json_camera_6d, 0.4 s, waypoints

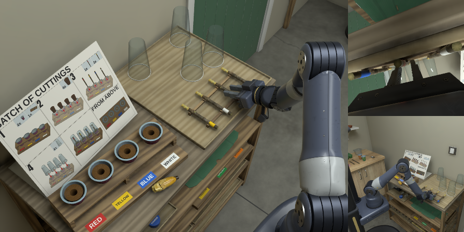R 205 -92 1475, -67 -17 72, -66 59 -47, 27. Base. Camera 1139, 1 -61 -79
{"arm": {"position": [0.205, -0.092, 1.475], "rotation": [0.351, 0.789, 0.504, -0.655, 0.592, -0.470], "gripper": 0.027}, "base": [0.000, 0.000, 0.000]}

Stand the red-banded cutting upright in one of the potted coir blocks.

{"arm": {"position": [0.202, -0.090, 1.480], "rotation": [0.351, 0.786, 0.509, -0.655, 0.594, -0.467], "gripper": 0.027}, "base": [0.000, 0.000, 0.000]}
